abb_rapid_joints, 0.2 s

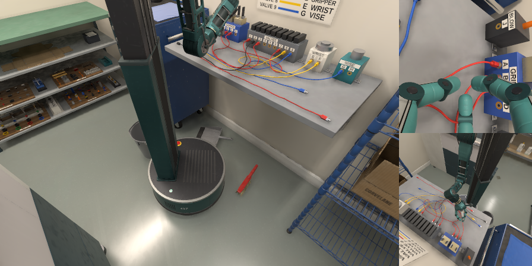R joints -56 1 117 46 -110 29, 180 392 968, 0 77 -64, 86 32 39, 16, tips 0 -16 152, 15 9 152, -14 8 152. Torso joints 759. Base. Camera 162 -794 1391, -5 69 -72, 100 4 -3
MoveAbsJ [-55.7,0.6,116.9,45.8,-109.8,29.1], vmax, fine, tool0;
g_MoveTo 16.5;
Set_thumb [0.0,-16.3,152.2];
Set_index [14.8,8.6,152.5];
Set_middle [-14.0,8.1,152.2];
Set_torso [759.1];
Set_base [0.0,0.0,0.0];

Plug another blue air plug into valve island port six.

MoveAbsJ [-61.7,3.8,111.4,47.3,-112.6,22.1], vmax, fine, tool0;
g_MoveTo 16.3;
Set_thumb [0.0,-16.5,152.3];
Set_index [15.3,8.7,152.5];
Set_middle [-14.4,8.2,152.3];
Set_base [-0.2,0.0,0.0];
